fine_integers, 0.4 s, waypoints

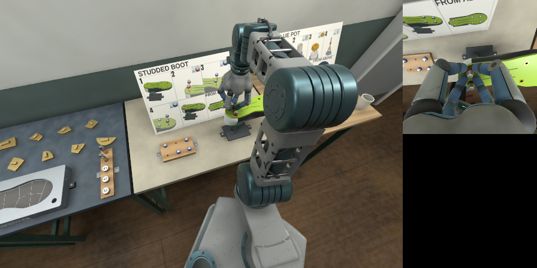R 477 279 991, 0 0 -100, -12 -99 0, 24, tips 0 -21 157, 20 0 158, 0 22 157, -21 0 157. Base. Head 25 57. Camera 3 193 1494, 49 23 -84, 43 -90 0
47699,27950,99116,-31337,1938,7,2434,0,-2128,15711,2030,0,15774,0,2206,15737,-2052,0,15750,0,0,0,4415,10028

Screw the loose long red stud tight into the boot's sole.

47729,27886,99695,-31112,-4276,13,2607,0,-2167,15714,2274,0,15769,0,2271,15738,-2215,0,15748,-3,0,1,4413,10027
